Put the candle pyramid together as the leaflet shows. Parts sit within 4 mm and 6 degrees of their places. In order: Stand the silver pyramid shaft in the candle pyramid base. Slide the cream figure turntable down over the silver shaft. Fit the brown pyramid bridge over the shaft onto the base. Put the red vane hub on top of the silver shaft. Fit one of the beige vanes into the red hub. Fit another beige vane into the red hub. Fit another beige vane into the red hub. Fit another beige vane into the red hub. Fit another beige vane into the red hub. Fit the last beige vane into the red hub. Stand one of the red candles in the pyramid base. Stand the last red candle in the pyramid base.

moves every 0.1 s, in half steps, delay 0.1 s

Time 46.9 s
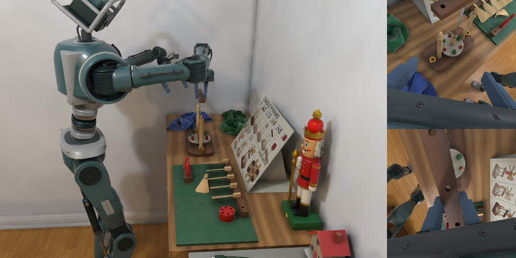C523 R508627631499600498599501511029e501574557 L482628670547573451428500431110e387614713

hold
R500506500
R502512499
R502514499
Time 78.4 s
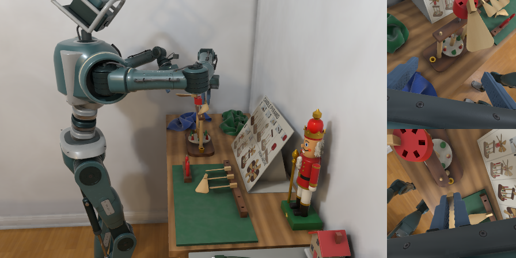C523 R513626614501599513599501489010e503575533 L482628670547573451428500431110e387614713

R480482569503474500500
R487488548503482500500
R493496523
R498500507500498500500
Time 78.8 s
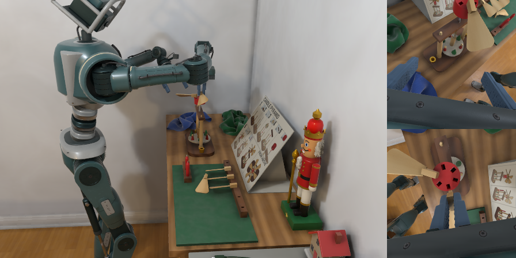C523 R509622629498599514600501509010e503573547 L482628670547573451428500431110e388614713

hold
hold
R497500500498500494500
R496502501494500489500
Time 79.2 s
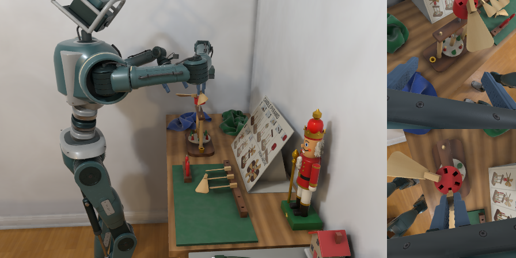C523 R508622630498599514599500510010e503573548 L482628670547573451428500431110e388614713

R497506502
R498508501
R500510500
R500510500
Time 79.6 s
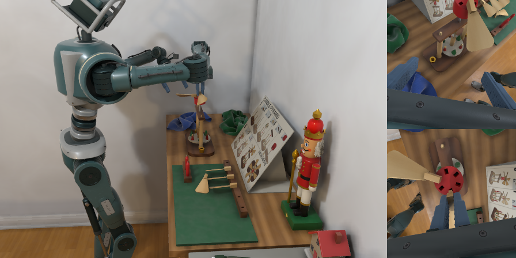C523 R508624631503599511599496510010e502572550 L482628670547573451428500431110e388614713

R500510500
R500512500
R503514500495500504500
R506514501489500509500
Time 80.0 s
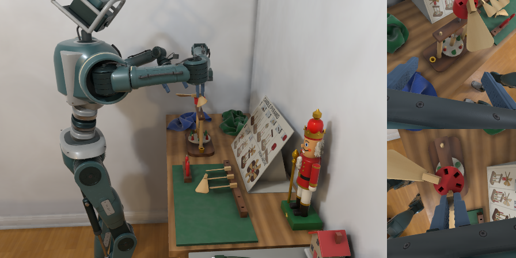C523 R508626631502599511599497510010e502573550 L482628670547573451428500431110e388614713

R503510500
R500506500
hold
hold
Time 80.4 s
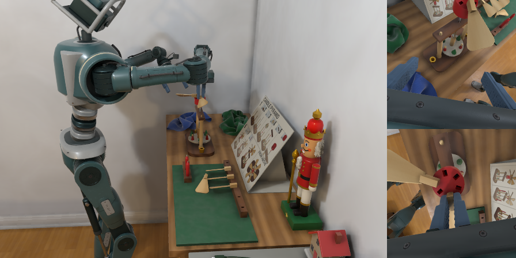C523 R508628631499600506599501510010e502575552 L482628670547573451428500431110e388614713

hold
R501500502500498500510
R500500500500498500503
hold
